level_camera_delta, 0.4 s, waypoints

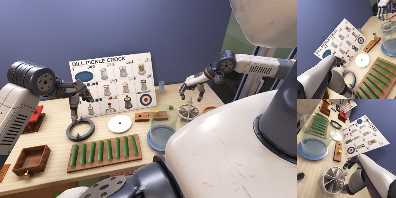R 192 485 601, 0 100 0, -95 0 33, 57, tips 15 10 125, 23 81 125, 6 83 126, -10 40 66, -22 39 60. L -243 388 424, 0 100 0, -16 0 -99, 96, tips 15 12 123, 21 -106 124, 4 -106 125, -13 -107 122, -28 -104 102. Base. Camera 621, -1 63 78, 100 2 0

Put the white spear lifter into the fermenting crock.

R500505500500500500473t500515500i500487500m500487500r500500500l501500500 L500500500 B500500500
